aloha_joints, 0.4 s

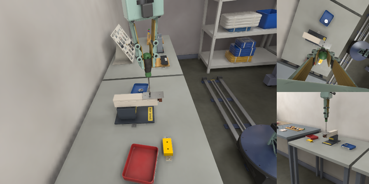R joints -9 41 79 0 60 82, 907 145 311, 0 0 -100, -95 -30 0, 30. Torso joints 156. Camera 882 706 570, 11 -80 -58, -99 -6 -11
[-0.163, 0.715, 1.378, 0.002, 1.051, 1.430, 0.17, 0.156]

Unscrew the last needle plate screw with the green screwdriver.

[-0.162, 0.720, 1.384, 0.002, 1.040, 1.718, 0.12, 0.156]
